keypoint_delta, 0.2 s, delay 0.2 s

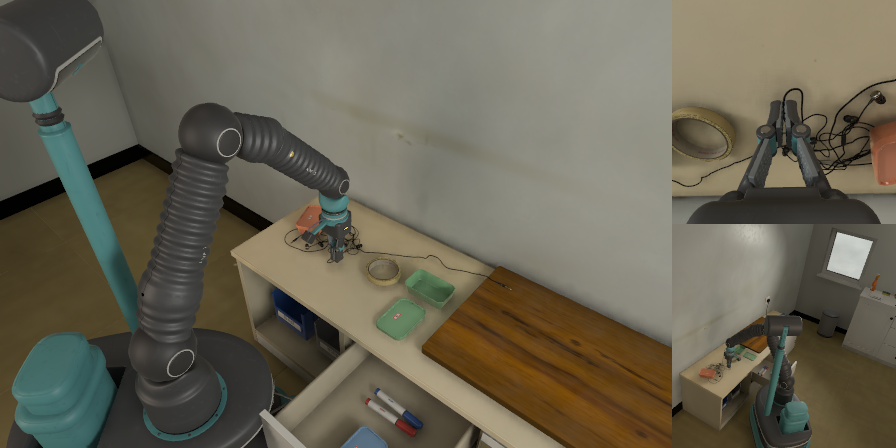R -35 848 963, 0 100 1, -75 0 67, 1. Camera 1282, -3 61 79, 100 4 0

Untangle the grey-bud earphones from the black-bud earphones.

R498499488498500504503501496
